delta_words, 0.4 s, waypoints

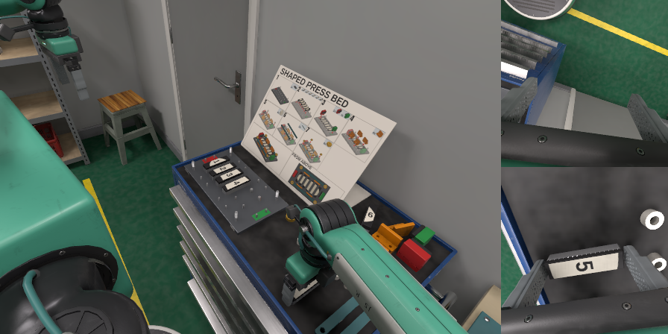R 145 575 296, 0 100 -1, 82 1 57, 92. L -427 318 664, 0 100 0, -73 0 69, 110. Base. Camera 593, 3 64 76, 100 -5 0

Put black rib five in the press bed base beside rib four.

R up 1 tipaway 0 close 17 L up 1 tipaway 0 B500500500
